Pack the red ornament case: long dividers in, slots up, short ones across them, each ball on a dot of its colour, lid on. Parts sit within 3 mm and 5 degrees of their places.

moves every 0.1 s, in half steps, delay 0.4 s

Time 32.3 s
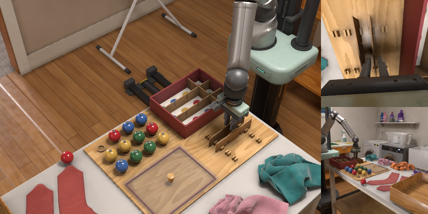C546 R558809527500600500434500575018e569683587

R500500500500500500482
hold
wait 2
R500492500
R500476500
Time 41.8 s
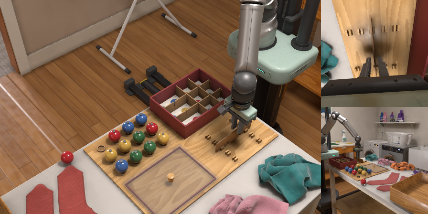C546 R563807521500600500434500575018e572684584

hold
R500500500500500500482
hold
hold
hold
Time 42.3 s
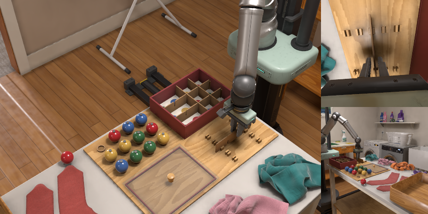C546 R563809521500600500434500575018e572685583

R500498500
R500484500
R500464500
R500438500
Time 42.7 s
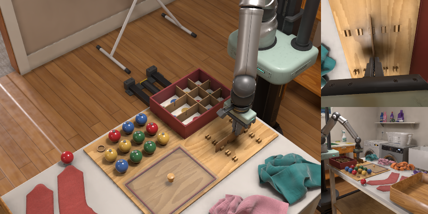C546 R563809521500600500434500575002e572685583

R497418501500498500500
R487420508500488500500
R474436517500478500500
R464464520503470499500
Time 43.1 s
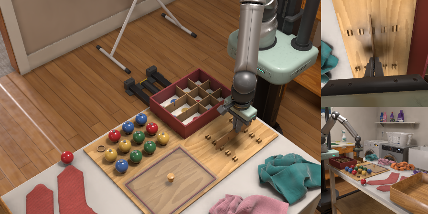C546 R563801521500600500434500575002e573682587

R461488523503464499500
R458500524503462499500
R458498524501462498500
R458498524500464500500
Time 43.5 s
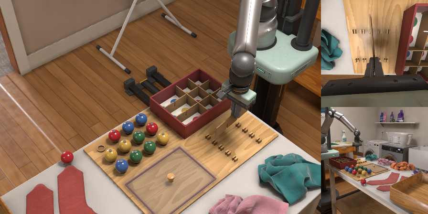C546 R558787524500600500423500564002e573676596

R458500524502464501500
R458498524502464501500
R457498524502464501500
R458498526502462501500
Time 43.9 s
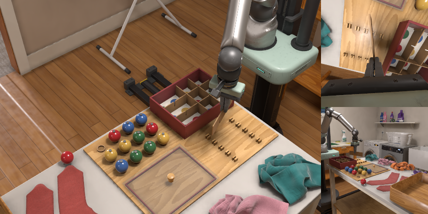C546 R549787529501600501408500539002e568675600

R458500526503462499500
R458498524503464499500
R457498524500464500500
R457498524500464500500
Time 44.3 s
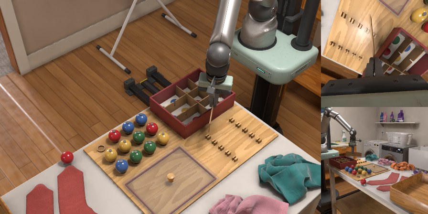C546 R539786535500600503401500511002e563675603

R458498524502464501500
R458500524502462501500
R458500524502462501500
R457498524501464503500
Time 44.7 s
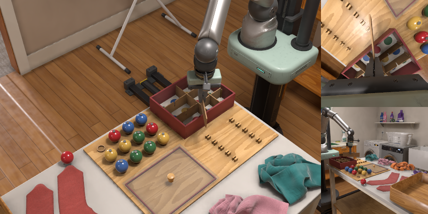C546 R530786540500600504401500483002e559676607

R457498524501464503500
R460500525500466500500
R463504522500468500500
R474510515502476501500
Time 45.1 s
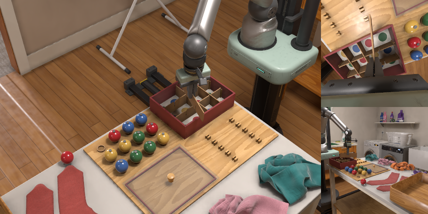C546 R520786546498600505411500455002e554676610

R485516508502486501500
R492512504
R497504501
hold
